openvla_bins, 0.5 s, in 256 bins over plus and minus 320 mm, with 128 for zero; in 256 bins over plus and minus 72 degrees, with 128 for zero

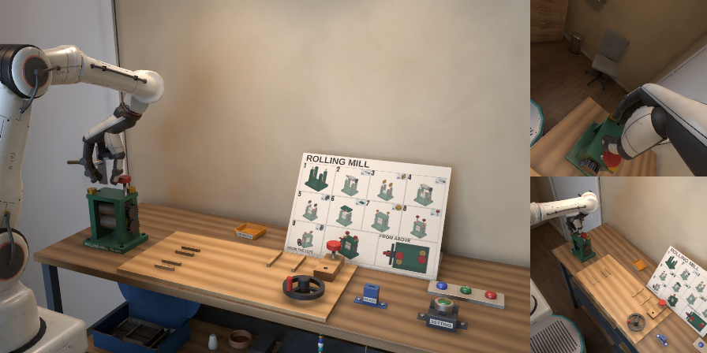R -458 -1 1415, 0 96 27, -96 -8 28, 44, tips 34 34 177, 34 99 178, 8 98 178, -14 57 93, -30 56 84. Base. Camera 609, 0 -96 -28

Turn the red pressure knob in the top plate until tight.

144 128 129 128 122 126 80 125 127 128 128 128 128 128 128 128 128 128 128 128 128 128 128 128 128
